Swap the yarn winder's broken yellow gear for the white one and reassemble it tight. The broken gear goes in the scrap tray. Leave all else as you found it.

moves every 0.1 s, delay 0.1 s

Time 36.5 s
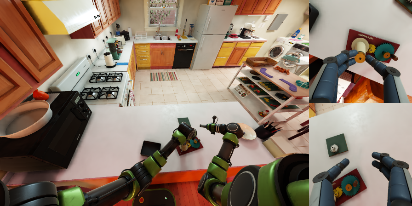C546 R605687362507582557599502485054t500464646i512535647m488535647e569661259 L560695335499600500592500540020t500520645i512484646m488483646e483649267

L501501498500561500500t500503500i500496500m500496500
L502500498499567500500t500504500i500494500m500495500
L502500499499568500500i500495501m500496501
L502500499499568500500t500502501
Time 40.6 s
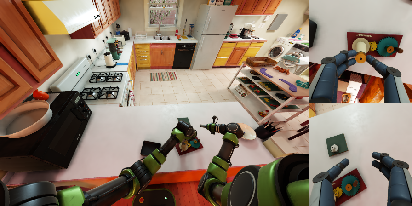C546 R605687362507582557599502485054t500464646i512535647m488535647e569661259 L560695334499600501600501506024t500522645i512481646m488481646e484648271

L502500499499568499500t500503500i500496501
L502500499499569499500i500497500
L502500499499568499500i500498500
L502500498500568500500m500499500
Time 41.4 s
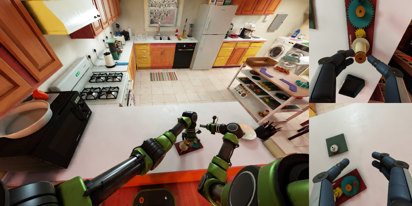C546 R605687362507582557599502485054t500464646i512535647m488535647e569661259 L560695334500600500506500400031t500525645i512477646m488477647e501623289

hold
hold
L500501498500500500500
hold
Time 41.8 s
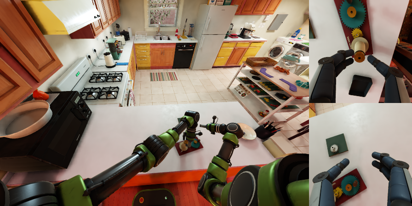C546 R605687362507582557599502485054t500464646i512535647m488535647e569661259 L560695334500600500500500400031t500525645i512477646m488477647e502621289

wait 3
L500500498
hold
hold
L500500499501499500500t500495500i500505500m500505500
L501500499501498500500
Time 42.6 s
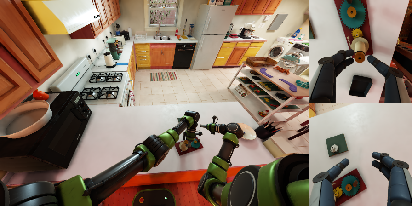C546 R605687362507582557599502485054t500464646i512535647m488535647e569661259 L560695334500600500500500400031t500525645i512477646m488477647e502621289

L501500499500494500500t500495500m500505500
L501500498500488500500t500495500i500504500m500505500
L501501499500471500500t500497499i500502499m500502499
L501501499501453500500t500493497i500505498m500505498
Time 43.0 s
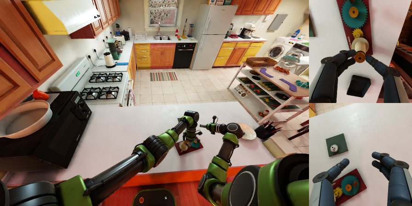C546 R605687362507582557599502485054t500464646i512535647m488535647e569661259 L560695334500600500509500400020t500520646i512482646m488482647e499625288

L500501499500440500500t500487494i500509496m500510496
L501500499500435499500t500484493i500511496m500512495
L501500499500434499500i500509497m500511496
L501500500500433499500i500510497
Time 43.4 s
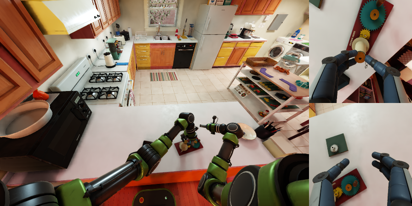C546 R605687362507582557599502485054t500464646i512535647m488535647e569661259 L560695334499600500571501430015t500517644i512485645m488485645e489639280

L501500500501433500500
L501500499501433500500
L501500499501434500500
L500500500501438499500
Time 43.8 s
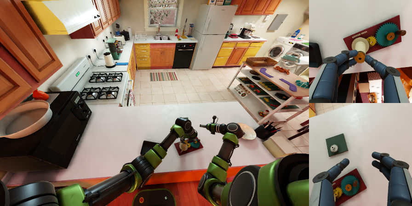C546 R605687362507582557599502485054t500464646i512535647m488535647e569661259 L560695334499600500600501503015t500517644i512486645m488485645e483648270

L501500499501456499500
L501500499
hold
hold
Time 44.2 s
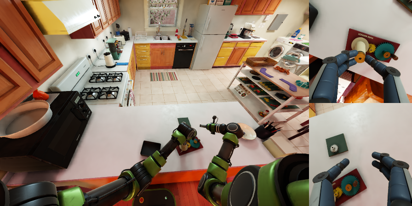C546 R605687362507582557599502485054t500464646i512535647m488535647e569661259 L560695334501600500587499549015t500517644i512486645m488485645e482650267

hold
L501500499500502501500t500489496i500507497m500507498
L501500499500507501500t500496499i500503499m500502499
L500500499500526501500t500501500i500499500m500499500
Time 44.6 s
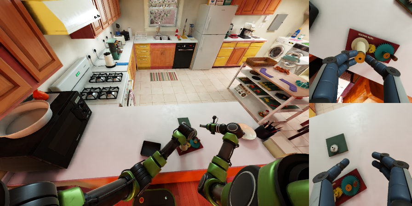C546 R605687362507582557599502485054t500464646i512535647m488535647e569661259 L560695334500600500588500547016t500518644i512485645m488484646e483649267

L500500499500546500500t500502500i500498500m500498500
L501500499500561500500t500503500i500497500m500497500
L502501498500567499500t500502500i500496500m500496500
L502501498500568499500t500501499i500497500m500497500
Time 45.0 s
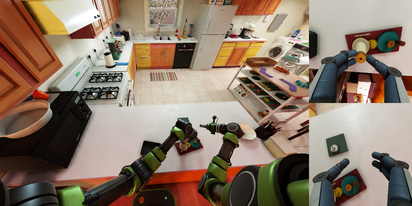C546 R605687362507582557599502485054t500464646i512535647m488535647e569661259 L560695334499600501599501486023t500522645i512482645m488482646e485646273

L501500498499569499500
L501499498499568500500t500501500i500497500m500497500
L502500498499568500500t500502501i500497501m500497501
L501500498500568500500i500497501
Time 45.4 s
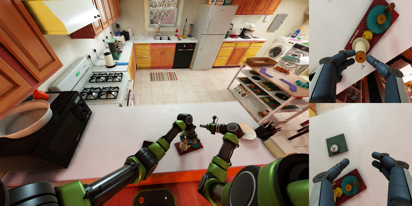C546 R605687362507582557599502485054t500464646i512535647m488535647e569661259 L560695334500600501557501418027t500523644i512479646m488478646e493635283

L501500498500564500500
L500499496499545501500i500498500m500499500
L500499496499523501500
Lt500501500i500499500
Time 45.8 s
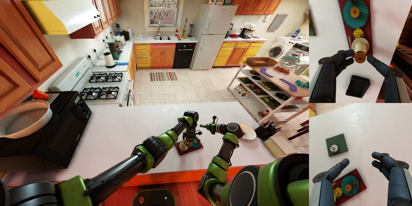C546 R605687362507582557599502485054t500464646i512535647m488535647e569661259 L560695334500600500501500400030t500524645i512477646m488477647e501622289

hold
hold
Lt500497500i500503500m500504500
L501500499500498500500t500496500i500504500m500505500
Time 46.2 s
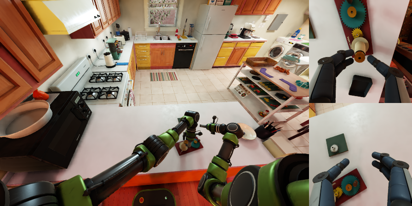C546 R605687362507582557599502485054t500464646i512535647m488535647e569661259 L560695334500600500500500400030t500524645i512477646m488477646e502621289

L501500499500494500500i500504500
L501500499500488500500t500496500i500504500m500505500
L501501499501471500500t500496500i500504500
L501501499501453500500t500496500i500504500
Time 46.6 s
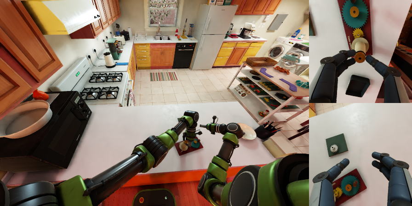C546 R605687362507582557599502485054t500464646i512535647m488535647e569661259 L560695334500600500515500401021t500520645i512482646m488482647e499625288

L500501498501440500500t500495498i500503499m500504498
L500501498500435499500t500489495i500507497m500509496
L501501499500434499500t500485493i500510496m500512495
L501500499500433499500m500510496
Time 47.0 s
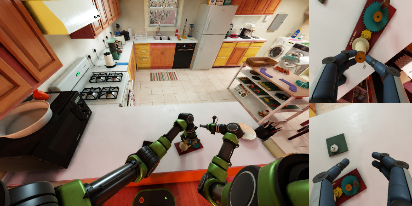C546 R605687362507582557599502485054t500464646i512535647m488535647e569661259 L560695334500600501578501437016t500518644i512485645m488485645e489639280

L501500499500433500500t500485494i500510496m500510497
L501500499500433500500
L500500499501434500500
L500500499501437499500
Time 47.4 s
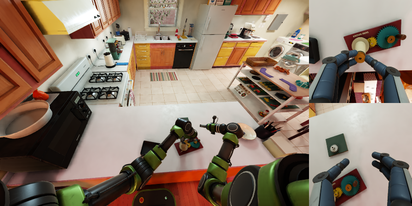C546 R605687362507582557599502485054t500464646i512535647m488535647e569661259 L560695334499600499599501513015t500518644i512485645m488486645e483648270

L501500499502456499500
hold
L501500499501493500500
hold
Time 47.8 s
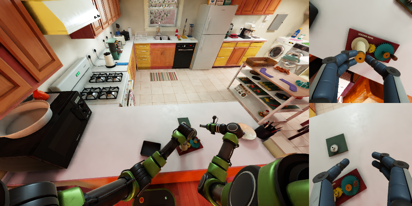C546 R605687362507582557599502485054t500464646i512535647m488535647e569661259 L560695334501600500587499550015t500518644i512485645m488486646e482650266

hold
L501500499500502501500t500489496i500507497m500507497
L500500499500508501500t500496499i500503499m500503499
L500500499500526501500t500501500i500499500m500499500
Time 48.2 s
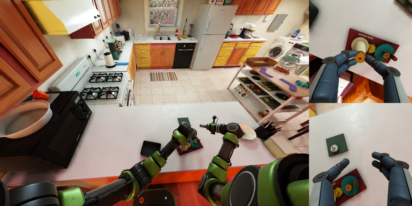C546 R605687362507582557599502485054t500464646i512535647m488535647e569661259 L560695334500600500588500547016t500518644i512485645m488486646e482650267

L500501499500547501500t500502500i500498500m500498500
L501501498500561500500t500503500i500497500m500496500
L502500498500567500500t500502499i500496500m500496500
L502500498500568499500t500502499m500497500
